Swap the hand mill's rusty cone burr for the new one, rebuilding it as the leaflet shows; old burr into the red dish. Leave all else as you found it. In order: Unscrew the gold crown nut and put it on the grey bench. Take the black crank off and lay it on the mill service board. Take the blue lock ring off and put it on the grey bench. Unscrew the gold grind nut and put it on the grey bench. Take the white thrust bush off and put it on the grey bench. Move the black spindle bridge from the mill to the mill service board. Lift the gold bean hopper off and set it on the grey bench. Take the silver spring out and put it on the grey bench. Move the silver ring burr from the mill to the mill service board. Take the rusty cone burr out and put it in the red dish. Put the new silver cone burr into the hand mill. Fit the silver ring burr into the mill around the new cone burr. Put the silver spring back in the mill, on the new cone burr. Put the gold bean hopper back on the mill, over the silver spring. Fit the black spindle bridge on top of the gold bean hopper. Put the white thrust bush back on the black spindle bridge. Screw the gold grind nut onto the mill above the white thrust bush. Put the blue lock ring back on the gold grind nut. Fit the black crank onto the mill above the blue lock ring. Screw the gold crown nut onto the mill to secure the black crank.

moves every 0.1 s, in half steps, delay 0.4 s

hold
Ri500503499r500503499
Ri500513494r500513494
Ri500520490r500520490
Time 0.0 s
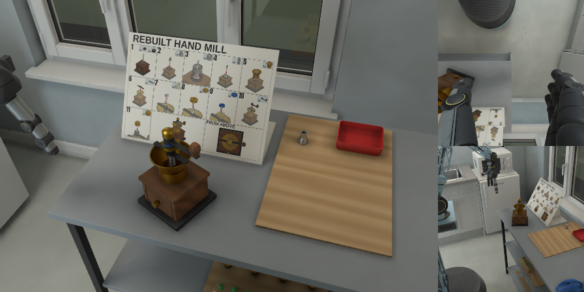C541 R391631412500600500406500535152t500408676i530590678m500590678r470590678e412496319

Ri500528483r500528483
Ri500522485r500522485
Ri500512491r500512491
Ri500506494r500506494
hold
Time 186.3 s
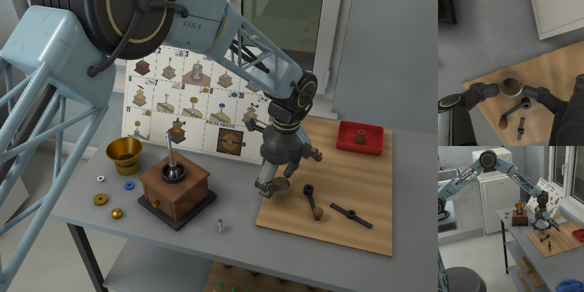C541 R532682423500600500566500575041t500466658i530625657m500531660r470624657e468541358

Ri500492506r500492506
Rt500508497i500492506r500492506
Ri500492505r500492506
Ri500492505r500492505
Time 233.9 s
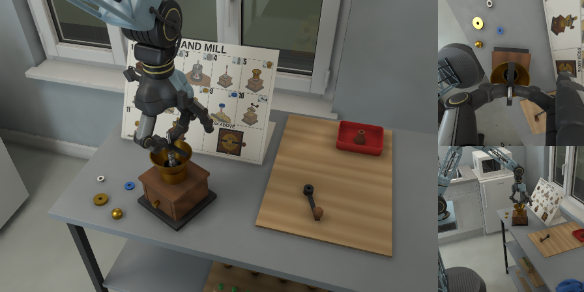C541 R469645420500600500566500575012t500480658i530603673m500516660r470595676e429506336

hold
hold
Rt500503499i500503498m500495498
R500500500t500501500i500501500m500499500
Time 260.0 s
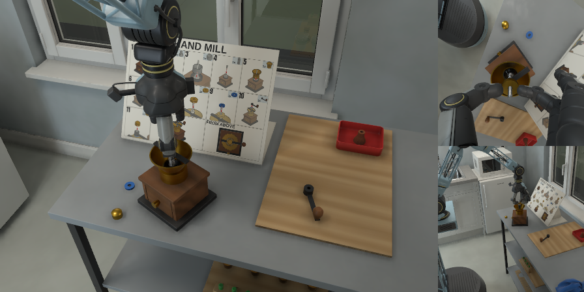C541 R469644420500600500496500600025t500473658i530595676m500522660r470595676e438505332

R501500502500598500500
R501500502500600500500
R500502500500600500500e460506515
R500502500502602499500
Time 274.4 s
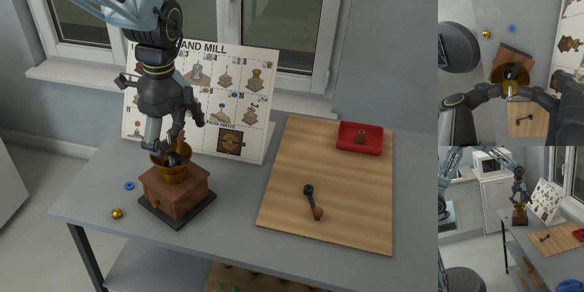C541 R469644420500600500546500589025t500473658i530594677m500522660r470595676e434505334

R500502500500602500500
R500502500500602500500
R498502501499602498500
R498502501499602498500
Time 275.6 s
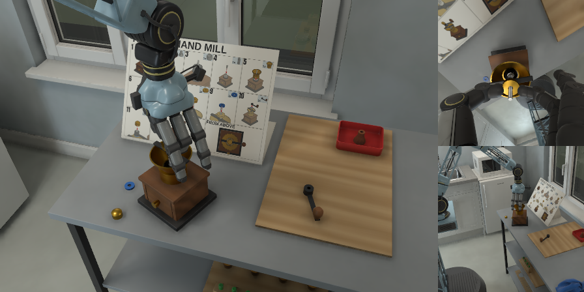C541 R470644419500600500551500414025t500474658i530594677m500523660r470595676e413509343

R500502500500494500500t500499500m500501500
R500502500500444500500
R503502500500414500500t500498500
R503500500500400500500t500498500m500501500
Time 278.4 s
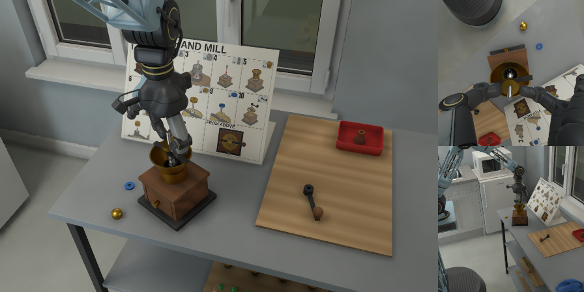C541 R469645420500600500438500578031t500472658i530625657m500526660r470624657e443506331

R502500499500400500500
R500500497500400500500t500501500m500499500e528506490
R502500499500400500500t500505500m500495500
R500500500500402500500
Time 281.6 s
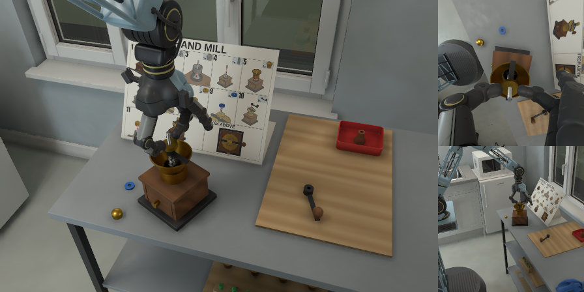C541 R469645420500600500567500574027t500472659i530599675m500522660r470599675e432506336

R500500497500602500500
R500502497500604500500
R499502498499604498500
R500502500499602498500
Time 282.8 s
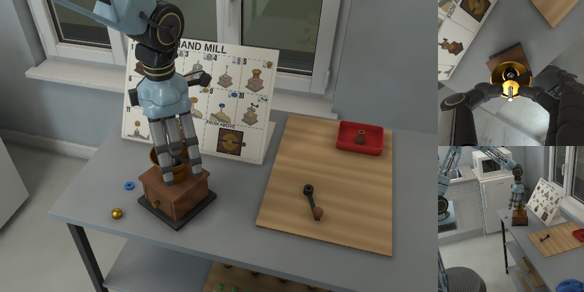C541 R470645419500600500526500404025t500474659i530599675m500522660r470599675e410510344

hold
Ri500499500m500489495
R501500502t500503498m500495498
Rt500499500i500501500m500500501
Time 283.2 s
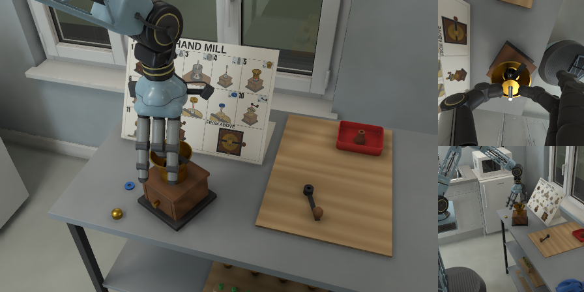C541 R469645419500600500484500401027t500473659i530599675m500524661r470599675e404512347

Ri500501500m500501500
R500500500
Rt500498500m500502500
Rt500497500m500503500
Rt500495500i500504497m500505500r500505497
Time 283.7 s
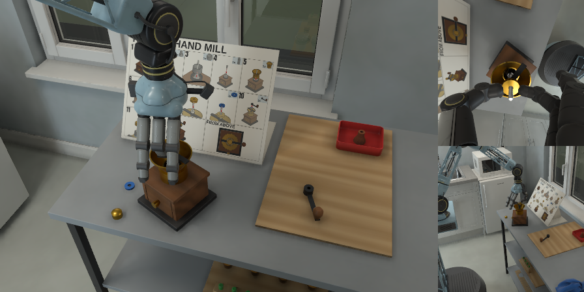C541 R469645419500600500485500401028t500473659i530599675m500524661r470599675e404513347

R500492500t500496500i500514492m500503500r500514491
R500482500t500498499i500516490m500502499r500515491
R500464500i500515490r500515490
R500452500t500504499i500513489m500498499r500514489
R500444500500480500500t500506500m500495500
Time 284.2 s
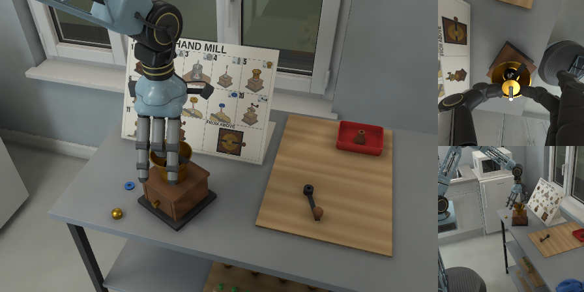C541 R469645419500600500485500401035t500470659i530601674m500528661r470601674e404513347

R500444500500452500500
R500440500500430500500m500495500r500504496
R496436501498418501500t500499500m500499500r500503497
R491430502498412501500t500501499i500503498m500496498r500501499
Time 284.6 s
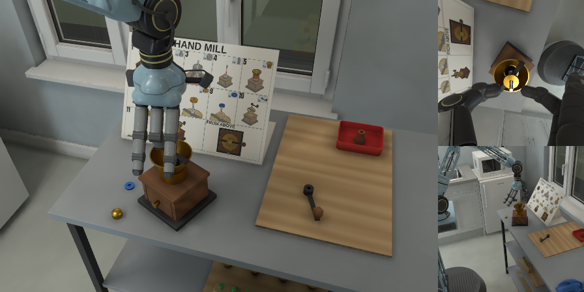C541 R469637419500600500485500401035t500470658i530618663m500528660r470620661e403510344

R488428505500410500500t500500499i500504496m500499500r500504497
R476432509500412500500m500499500
R462444514500412500500t500502499i500499500m500496499r500502498
R447478521500412500500t500500501i500502499m500500501r500502498
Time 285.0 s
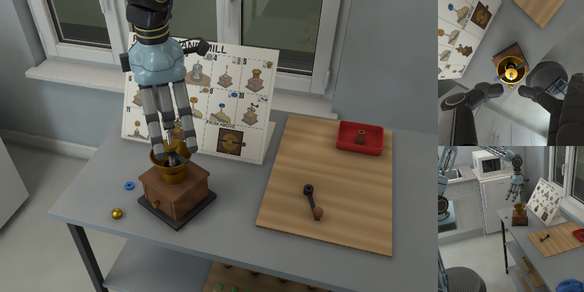C541 R469625419500600500534500406027t500474658i530620661m500523660r470621660e408505336

R441518523500412500500t500501501m500501501
R441554523498412501500
R448574522498412501500
R454586517500412500500
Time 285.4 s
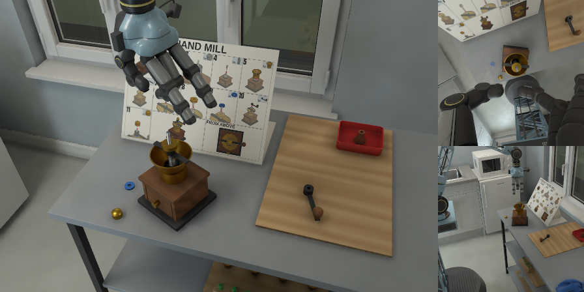C541 R463612422501600500583500444023t500475657i530622659m500521659r470623658e411500328

R456592516501412502500
R459600516501414502500
R463606515501418502500
R466612513502424499500
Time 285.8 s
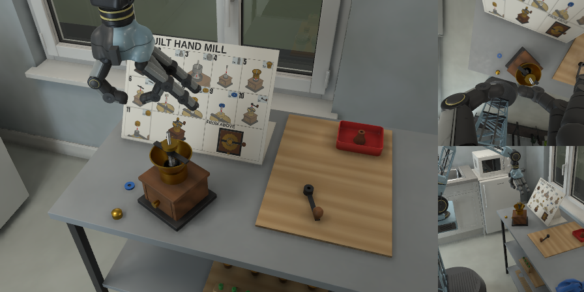C541 R452623426500600499600500503024t500475658i530625657m500522660r470625657e412501330

R469614510502432499500
R474616509503440500500
R481616508501450502500
R487606506501464502500
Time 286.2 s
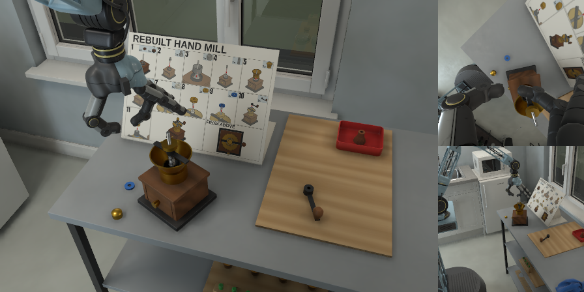C541 R444643430500600499581501559024t500475658i530625657m500522660r470625657e415506339

R491594505503476500500
R496570501503486500500
R499550498
R502532499502498499500
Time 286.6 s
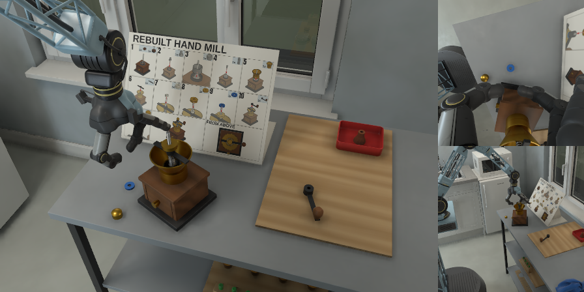C541 R439666431500600499551501586024t500475658i530625657m500522660r470625657e418515350

R502524499
R500514500
R500508500
R500504500
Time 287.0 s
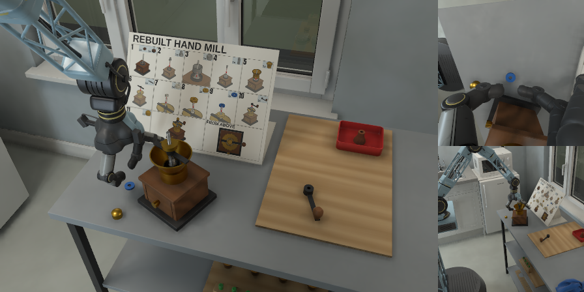C541 R438680432500600500543500590024t500475658i530625657m500522660r470625657e421522358

hold
hold
hold
R500506500
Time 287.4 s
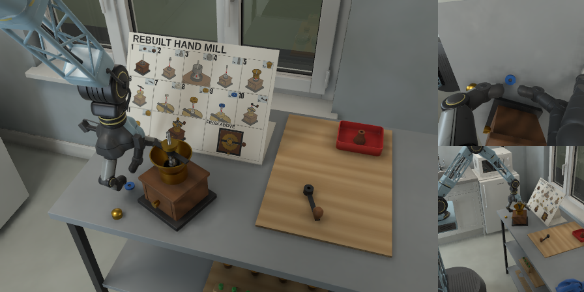C541 R438683432500600500543500590024t500475658i530625657m500522660r470625657e421524360

R500514500
R499526498503500500500
R497532500504500499500
R499530498504500499500
R498522501503500497500t500502500m500498500
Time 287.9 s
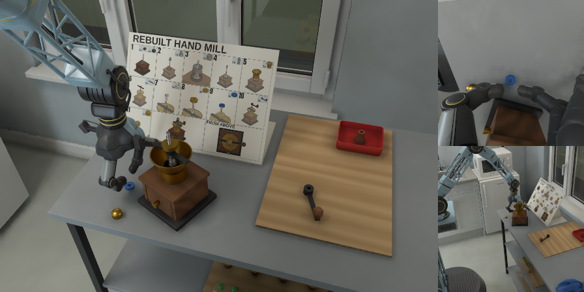C541 R438683432500600500543500590024t500475658i530625657m500522660r470625657e421524360

R500514500t500501500m500499500
R499508498t500502499i500498502m500497498r500498502
Rt500501500i500500499m500499500r500499500
Rt500501500r500500499
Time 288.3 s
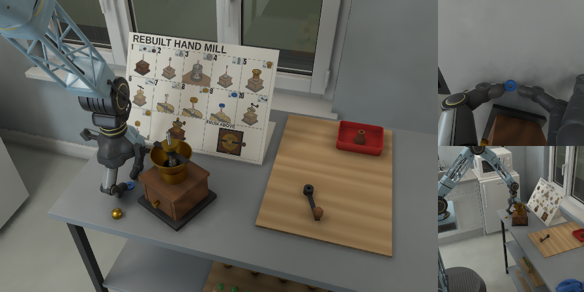C541 R438689432501600502543498590024t500475658i530625657m500522660r470625657e421527363

R500500500t500501500i500499500m500498500r500499501
Rt500503499i500498501m500494498r500497503
Ri500496503r500494505
Rm500496498r500492506
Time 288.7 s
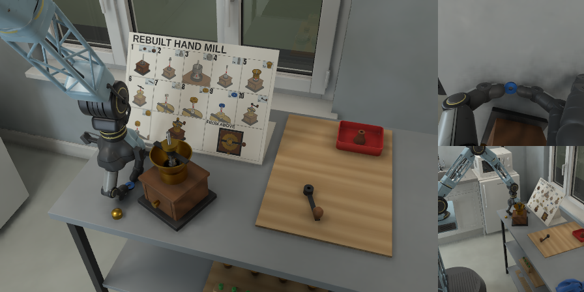C541 R438691432502600503543497590020t500477658i530623658m500520660r470623658e420528364

Rr500492506
Ri500501499m500496498r500493505
Rt500504498i500501499r500493505
Rm500495498r500493505
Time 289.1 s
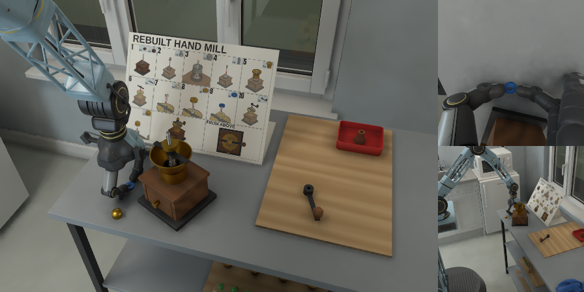C541 R438691432502600503543497590019t500477658i530614666m500519660r470619661e420528364

hold
Ri500501499r500493505
R502500499t500504498i500499500m500494497r500492505
R502500499498500501500t500505498i500499501m500493497r500492505
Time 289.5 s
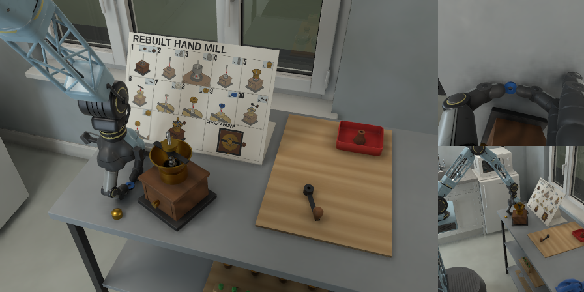C541 R438691432502600503543496590018t500477658i530612667m500519660r470612667e420528363

R499498498
R499498498i500499500r500492504
R499496498
R500494500497500503500m500492497r500492504
R500492500495500504500i500494503r500492504
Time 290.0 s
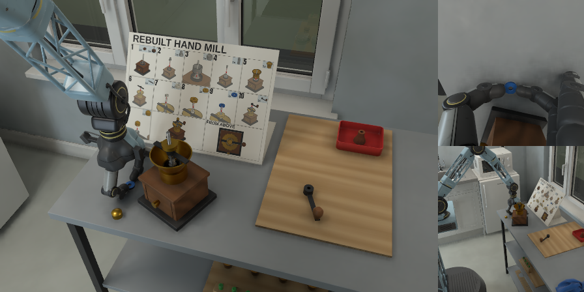C541 R438690432502600504543495590018t500478658i530609669m500519660r470608670e420527363

R501488502493500504500i500492504r500492504
R503478500494502502500i500492504
R502466499i500493504
R503446497498506501500i500494503
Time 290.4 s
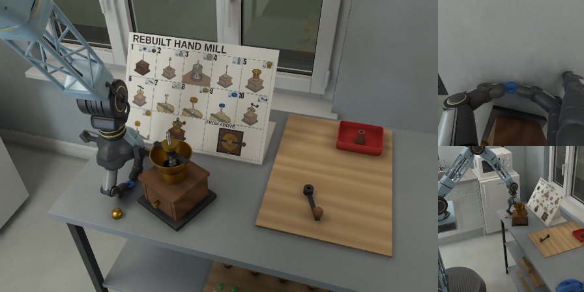C541 R438689432502600503543496590018t500478658i530608670m500519660r470603672e420527363

R506424498498508501500
R513406497500510500500
R522394492500512500500
R531392487500514500500e492450441
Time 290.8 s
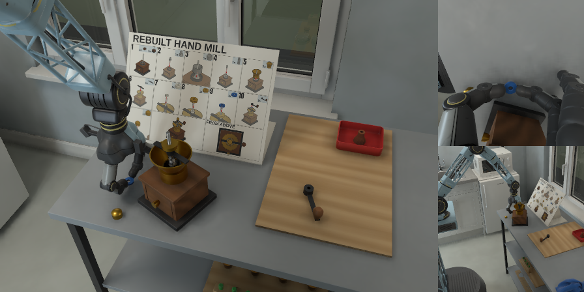C541 R438685432500600500544500590018t500478658i530599674m500519660r470596676e421525361

R540392485498512501500
R547398484498512501500
R557400481499512498500
R566408476499514498500
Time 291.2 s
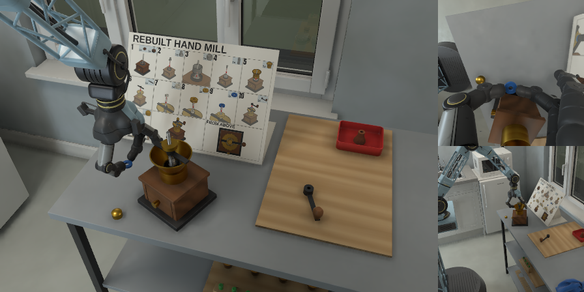C541 R440668431500600500550500587018t500478658i530595676m500519660r470595676e420516351

R571414472498512501500
R572428471498512501500
R572442474498510501500
R557464478499508498500
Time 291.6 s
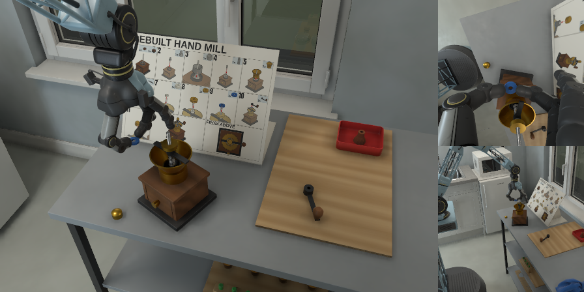C541 R449647428500600501557499582018t500478658i530595676m500519660r470595676e421507340

R544488484499506498500
R525506489
R512514495
R503516497
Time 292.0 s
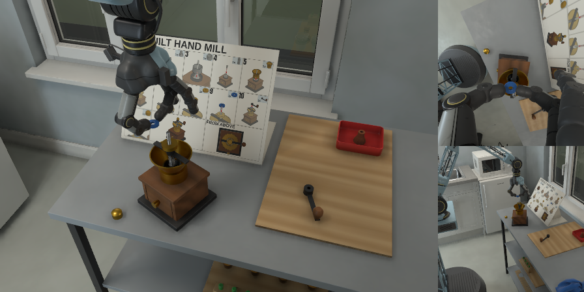C541 R463632422499600501564500577018t500478658i530595676m500519660r470595676e424502331

R500512500
R498506501
hold
R500502500
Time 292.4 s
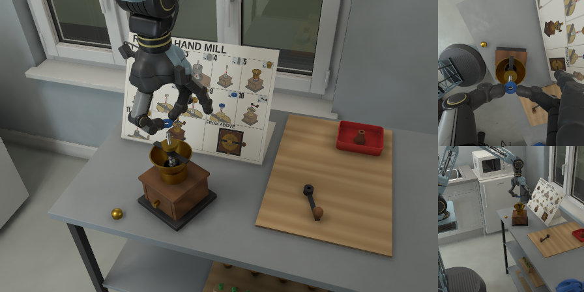C541 R470631420500600500566500575018t500478658i530595676m500519660r470595676e426502330

hold
hold
hold
R497502500
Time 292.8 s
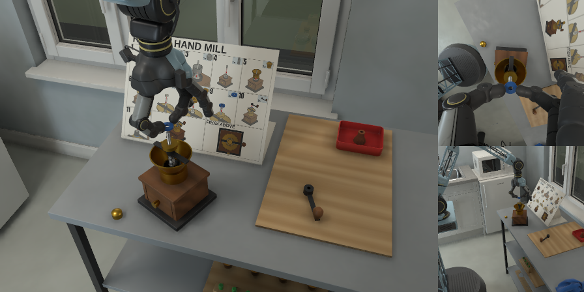C541 R470633420500600500566500575018t500478658i530595676m500519660r470595676e426502331

R497508500
R497512500
R500512500
R500510500
R500510500
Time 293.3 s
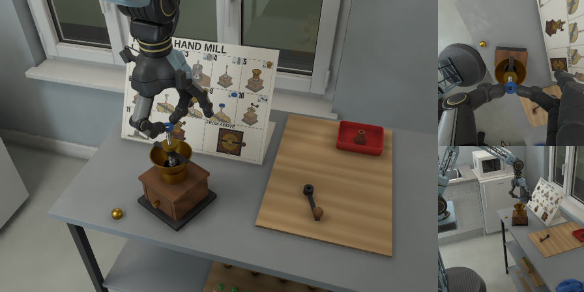C541 R470633420500600500566500575018t500478658i530595676m500519660r470595676e426503331

R500508500
R500508500
hold
R500502500
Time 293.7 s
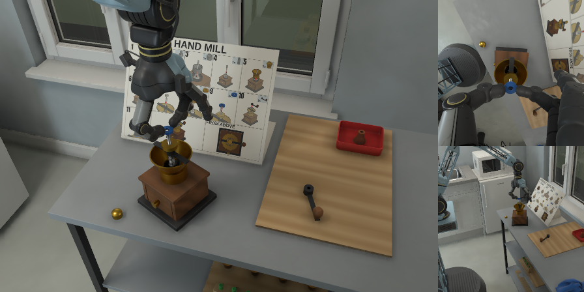C541 R469636420500600500566500575018t500478658i530595676m500519660r470595676e426503332

hold
hold
R500512500
R500524500
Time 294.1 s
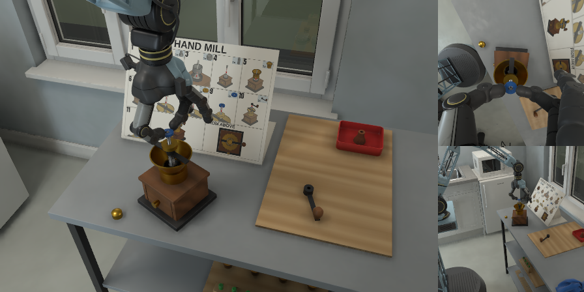C541 R469637420500600500566500575018t500478658i530595676m500519660r470595676e427504333

R500530500
R500526500
R500518500
R500514500
hold
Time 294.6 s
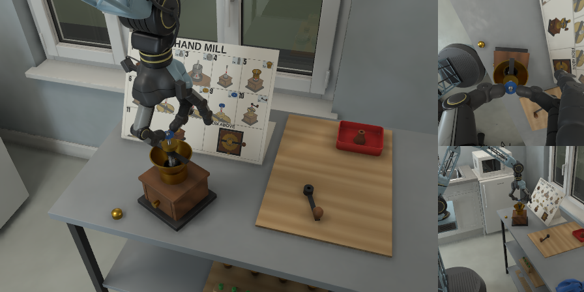C541 R469639420500600500566500575018t500478658i530595676m500519660r470595676e427504334

hold
hold
Rt500502499m500496498
Rt500499500m500499500
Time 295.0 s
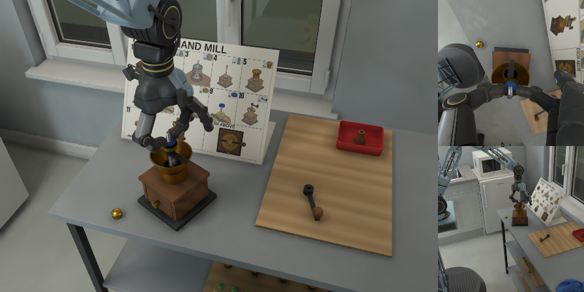C541 R469643420500600500566500575018t500478658i530595676m500519660r470595676e428506336

R500498500m500501500
Rt500499500
Rt500498500m500502500
Rt500496500i500514492m500505500r500514492
Rt500496500i500517491m500505500r500517491
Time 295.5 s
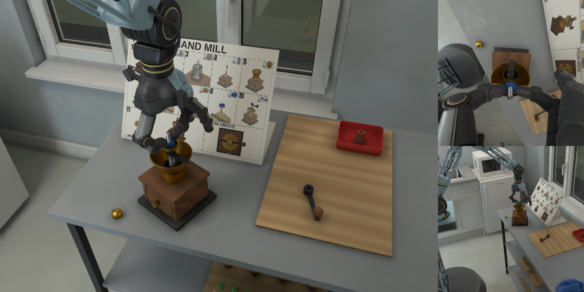C541 R469644420500600500566500575018t500477658i530595676m500519660r470595676e428506336

Ri500520488r500517490
R500494500i500516489r500515490
R500484500i500512490r500513490
R500468500i500508493r500510492
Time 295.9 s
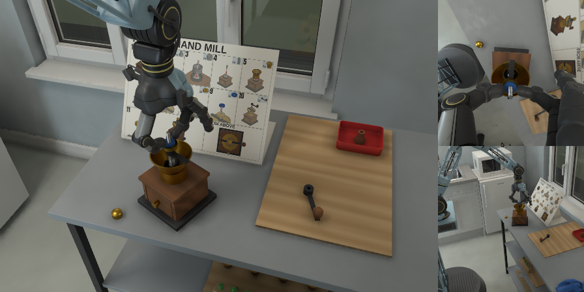C541 R469643420500600500566500575022t500476658i530597675m500521660r470597675e428506336

R503456497t500503500i500505495m500498500r500506495
R521454500500494500500t500502500i500503498m500498499
R545464501498488501500t500503499i500497502m500495498r500497502
R576486504498480501500t500501500i500501500m500499500r500500499
